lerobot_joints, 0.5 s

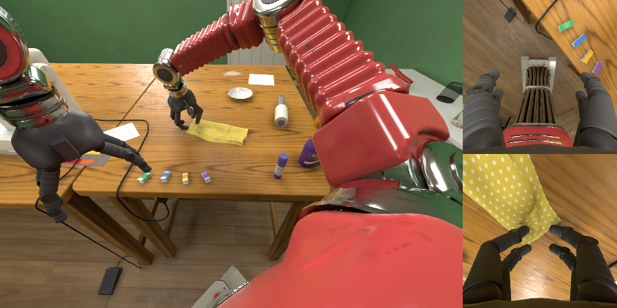R joints -62 147 42 79 -77 63 138, 635 -339 29, 15 -21 -97, 19 97 -18, 32, tips 18 -24 146, 18 23 146, -18 24 146, -18 -23 146. L joints 100 15 -77 106 -80 102 3, 399 -13 167, 0 0 -100, 0 -100 0, 126, tips 18 74 147, 18 -74 147, -18 -74 147, -18 74 147. Torso joints 417. Camera 94 -56 441, 50 -48 -72, -69 -72 0
{"right_j1.pos": -61.6, "right_j2.pos": 146.8, "right_j3.pos": 42.2, "right_j4.pos": 79.5, "right_j5.pos": -77.5, "right_j6.pos": 62.6, "right_j7.pos": 138.2, "right_grip.pos": 25, "right_thumb_x.pos": 18.1, "right_thumb_y.pos": -24.2, "right_thumb_z.pos": 146.5, "right_index_x.pos": 18.4, "right_index_y.pos": 23.4, "right_index_z.pos": 146.3, "right_middle_x.pos": -18.4, "right_middle_y.pos": 24.0, "right_middle_z.pos": 146.2, "right_ring_x.pos": -18.4, "right_ring_y.pos": -23.1, "right_ring_z.pos": 146.2, "left_j1.pos": 100.4, "left_j2.pos": 15.2, "left_j3.pos": -77.2, "left_j4.pos": 106.3, "left_j5.pos": -79.7, "left_j6.pos": 102.0, "left_j7.pos": 2.9, "left_grip.pos": 100, "left_thumb_x.pos": 18.4, "left_thumb_y.pos": 74.0, "left_thumb_z.pos": 146.6, "left_index_x.pos": 18.4, "left_index_y.pos": -74.1, "left_index_z.pos": 146.5, "left_middle_x.pos": -18.4, "left_middle_y.pos": -74.1, "left_middle_z.pos": 146.5, "left_ring_x.pos": -18.4, "left_ring_y.pos": 74.1, "left_ring_z.pos": 146.5, "t1.pos": 416.5}

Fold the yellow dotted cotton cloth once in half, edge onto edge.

{"right_j1.pos": -58.9, "right_j2.pos": 145.3, "right_j3.pos": 42.5, "right_j4.pos": 78.7, "right_j5.pos": -73.3, "right_j6.pos": 68.6, "right_j7.pos": 131.2, "right_grip.pos": 25, "right_thumb_x.pos": 18.1, "right_thumb_y.pos": -24.4, "right_thumb_z.pos": 146.5, "right_index_x.pos": 18.4, "right_index_y.pos": 23.7, "right_index_z.pos": 146.2, "right_middle_x.pos": -18.4, "right_middle_y.pos": 24.3, "right_middle_z.pos": 146.1, "right_ring_x.pos": -18.4, "right_ring_y.pos": -23.6, "right_ring_z.pos": 145.9, "left_j1.pos": 100.4, "left_j2.pos": 15.2, "left_j3.pos": -77.2, "left_j4.pos": 106.2, "left_j5.pos": -79.7, "left_j6.pos": 102.0, "left_j7.pos": 2.8, "left_grip.pos": 100, "left_thumb_x.pos": 18.4, "left_thumb_y.pos": 74.0, "left_thumb_z.pos": 146.6, "left_index_x.pos": 18.4, "left_index_y.pos": -74.1, "left_index_z.pos": 146.5, "left_middle_x.pos": -18.4, "left_middle_y.pos": -74.1, "left_middle_z.pos": 146.5, "left_ring_x.pos": -18.4, "left_ring_y.pos": 74.1, "left_ring_z.pos": 146.5, "t1.pos": 416.5}
